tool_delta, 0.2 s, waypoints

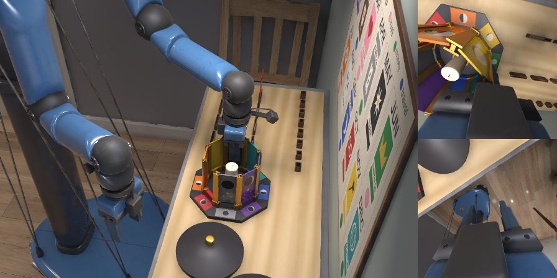R -186 874 638, 0 100 0, -50 0 -86, 54. L 66 907 892, 0 100 0, 19 0 98, 6. Base. Camera 989, 0 69 72, 100 0 0

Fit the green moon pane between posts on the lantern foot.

R500500500 L500500501500500500512 B500500500
